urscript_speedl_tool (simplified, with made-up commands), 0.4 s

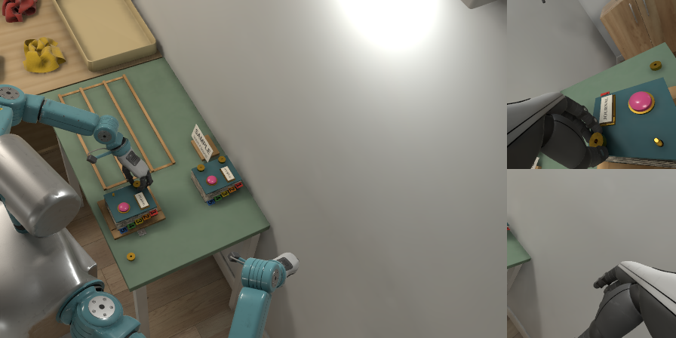R 227 1331 581, 0 100 1, 77 0 64, 72, tips 15 -12 123, 16 106 124, 6 44 74. L -182 1579 991, -1 100 0, -90 -1 43, 16, tips 17 -31 124, 25 -62 125, 6 -61 125. Base. Camera 1665, 10 82 56, 99 -12 0

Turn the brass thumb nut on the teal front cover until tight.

right: speedl(in_tool([0.000, 0.000, 0.000, 0.00, 0.00, 0.00]), a=5)
right: rq_move(65)
right: set_thumb([0.000, 0.000, 0.000])
right: set_index([0.000, 0.000, 0.000])
right: set_middle([0.000, 0.000, 0.000])
left: speedl(in_tool([0.003, 0.000, 0.000, 0.00, -0.02, 1.82]), a=5)
left: rq_move(251)
left: set_thumb([-0.003, 0.000, 0.001])
left: set_index([0.000, 0.000, 0.000])
left: set_middle([0.000, 0.000, 0.000])
set_base([0.000, 0.000, 0.000])
